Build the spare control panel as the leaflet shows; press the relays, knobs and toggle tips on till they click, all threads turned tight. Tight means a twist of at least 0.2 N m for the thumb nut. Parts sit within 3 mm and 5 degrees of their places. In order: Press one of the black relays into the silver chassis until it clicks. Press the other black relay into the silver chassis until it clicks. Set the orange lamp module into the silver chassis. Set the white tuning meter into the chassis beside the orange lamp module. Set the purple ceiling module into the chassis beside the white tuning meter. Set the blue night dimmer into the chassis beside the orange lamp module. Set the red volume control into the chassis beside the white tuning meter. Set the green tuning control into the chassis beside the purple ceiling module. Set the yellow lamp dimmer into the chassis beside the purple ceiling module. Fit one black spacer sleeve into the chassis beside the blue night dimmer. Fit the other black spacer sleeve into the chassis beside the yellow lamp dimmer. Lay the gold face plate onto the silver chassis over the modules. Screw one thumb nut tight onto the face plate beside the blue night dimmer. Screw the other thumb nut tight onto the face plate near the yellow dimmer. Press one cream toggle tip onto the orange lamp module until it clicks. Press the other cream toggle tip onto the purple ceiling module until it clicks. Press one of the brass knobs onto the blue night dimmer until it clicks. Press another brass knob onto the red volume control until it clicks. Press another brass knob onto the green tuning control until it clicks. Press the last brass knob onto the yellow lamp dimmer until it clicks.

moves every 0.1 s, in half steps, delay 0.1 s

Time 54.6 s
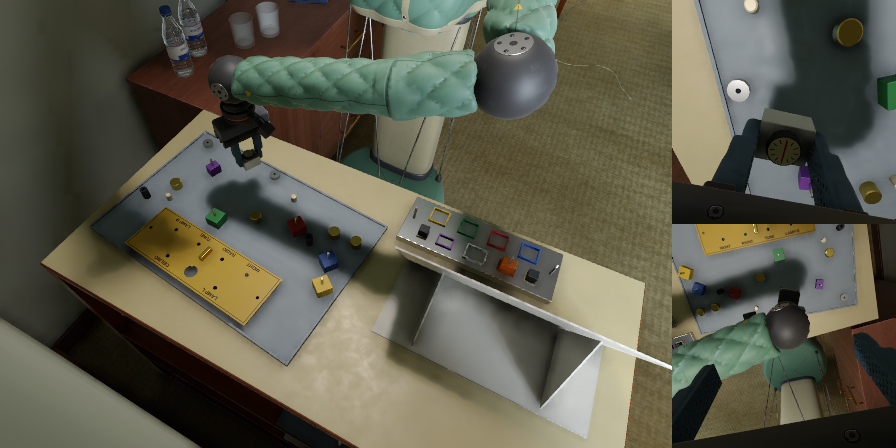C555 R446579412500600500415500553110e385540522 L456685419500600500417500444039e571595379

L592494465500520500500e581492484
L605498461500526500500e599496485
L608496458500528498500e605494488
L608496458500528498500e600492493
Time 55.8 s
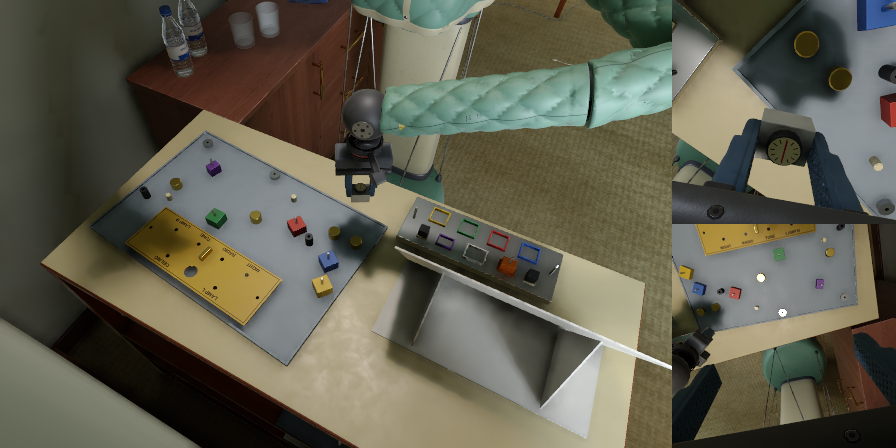C555 R446579412500600500415500553110e385540522 L522685393499600500400499502039e641588381

L606496457498530498500
L607498462500530498500e594502536
Re502510486 L607498462500530500500e591498542
L605496459500530500500e584496543
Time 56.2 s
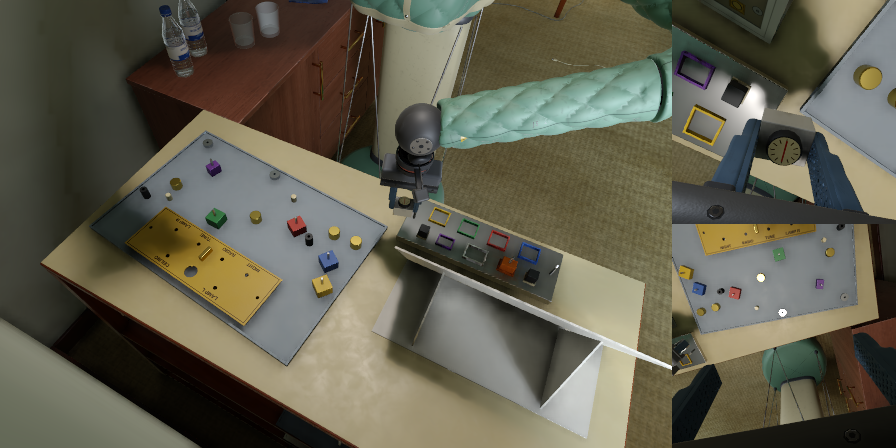C555 R447578412500600500415500553110e385540522 L544685384499600500403499524039e664586390

L603498461500528498500
L599492460498524498500
L592502465498520498500
L581504470500516500500
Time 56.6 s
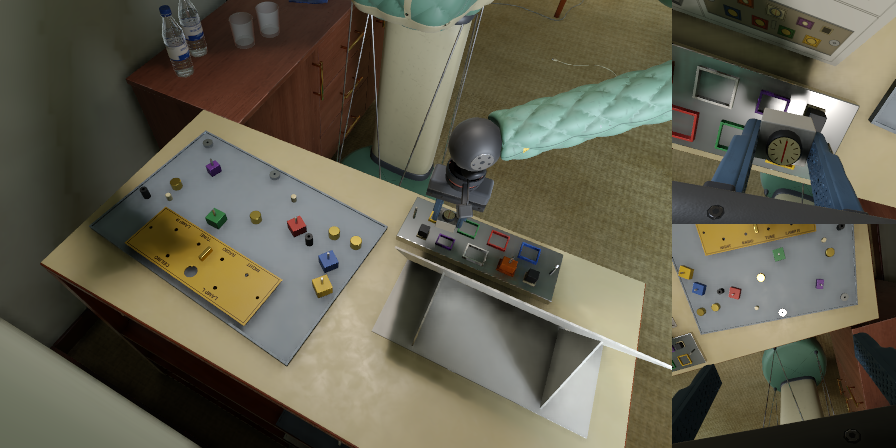C555 R446579412500600500415500553110e385540522 L565685375500600500409500542039e682588401

L568510476500510500500
L554516480498506500500
L541526484
L530534490
